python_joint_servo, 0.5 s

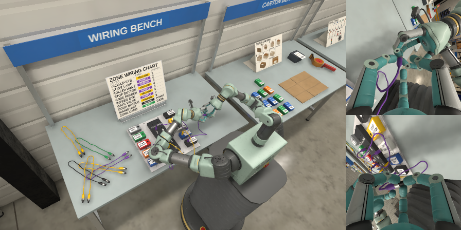R joints 55 40 -44 117 -120 102 5, 436 -80 149, -1 64 -77, -87 -39 -32, 11, tips 0 -16 131, 9 4 129, -13 7 131. L joints 62 33 -59 116 -106 66 -36, 437 -48 192, 0 -86 -51, 0 -51 86, 34, tips 0 25 147, 21 -13 147, -22 -12 147. Torso joints 373. Base. Camera -163 764 1332, 48 -42 -77, -58 -81 9
right.servo_j([0.967, 0.692, -0.761, 2.047, -2.089, 1.775, 0.085])
right.gripper.move(0.011)
right.move_thumb(0.000, -0.016, 0.131)
right.move_index(0.009, 0.004, 0.129)
right.move_middle(-0.013, 0.007, 0.131)
left.servo_j([1.089, 0.580, -1.022, 2.027, -1.848, 1.144, -0.632])
left.gripper.move(0.034)
left.move_thumb(0.000, 0.025, 0.147)
left.move_index(0.021, -0.013, 0.147)
left.move_middle(-0.022, -0.012, 0.147)
torso.move(0.373)
base.move(0.000, 0.000, 0.000)

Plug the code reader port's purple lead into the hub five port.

right.gripper.move(0.000)
right.move_thumb(0.000, -0.006, 0.124)
right.move_index(0.007, 0.001, 0.127)
right.move_middle(-0.003, -0.005, 0.121)
left.servo_j([1.043, 0.567, -1.039, 2.019, -1.877, 1.102, -0.638])
